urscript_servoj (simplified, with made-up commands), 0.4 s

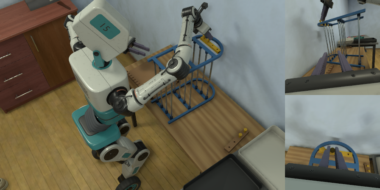R joints 124 18 -102 64 94 -79 46, 662 -127 1151, 57 -1 -82, -2 -100 0, 18. L joints 85 81 -123 109 27 46 38, 438 197 924, 43 -90 0, -90 -43 0, 40. Torso joints 291. Base. Camera -246 -1008 2189, 29 56 -78, 84 -54 -8
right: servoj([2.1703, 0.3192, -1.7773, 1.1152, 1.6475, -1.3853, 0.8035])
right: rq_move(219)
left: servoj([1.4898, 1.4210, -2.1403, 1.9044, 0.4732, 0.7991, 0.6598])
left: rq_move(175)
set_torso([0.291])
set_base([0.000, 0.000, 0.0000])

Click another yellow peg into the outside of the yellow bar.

right: servoj([2.1365, 0.3188, -1.7791, 1.1120, 1.6413, -1.3770, 0.8009])
right: rq_move(254)
left: servoj([1.4895, 1.4178, -2.1402, 1.9017, 0.4747, 0.7987, 0.6606])
set_base([0.000, 0.000, 0.0001])
